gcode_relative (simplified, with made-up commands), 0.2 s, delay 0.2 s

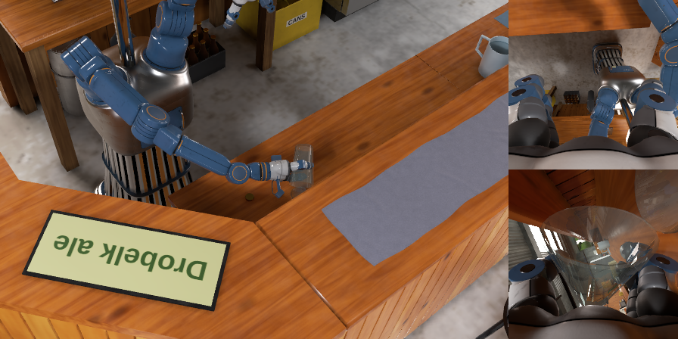R 702 217 138, 45 89 -11, -40 9 -91, 60, tips 0 -41 115, 16 41 117, -15 41 117. L 396 209 566, 0 0 -100, 0 -100 0, 115, tips 0 72 116, 15 -71 117, -15 -71 117. Camera 1545 -707 1755, -46 39 -80, 61 79 4

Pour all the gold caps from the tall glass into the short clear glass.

T1 G91 G1 X0.2 Y-0.3 Z-0.2 A0.2 B0.4 C0.0 S45.0
